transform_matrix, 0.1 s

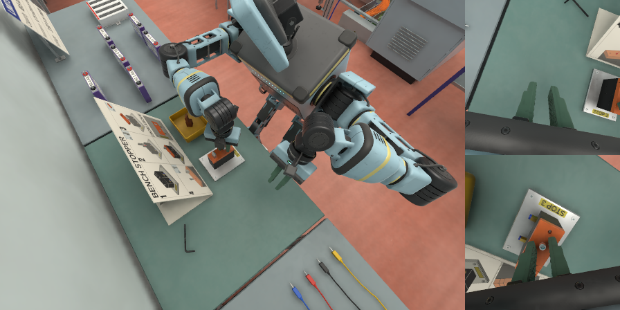R 455 55 98, 0 1 -100, -56 83 0, 19. L 449 284 191, 46 -2 -89, -2 -100 1, 20. Base. Camera 671 345 810, -28 -31 -91, -73 68 -1
right matrix: -0.832 -0.555 0.003 0.455 -0.555 0.832 0.006 0.055 -0.005 0.004 -1.000 0.098; gripper: 0.019
left matrix: 0.888 -0.023 0.460 0.449 -0.017 -1.000 -0.017 0.284 0.460 0.007 -0.888 0.191; gripper: 0.020
base: 0.000 0.000 0.000

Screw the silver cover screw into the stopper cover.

right matrix: -0.563 -0.826 0.009 0.455 -0.826 0.563 0.007 0.055 -0.011 -0.003 -1.000 0.098
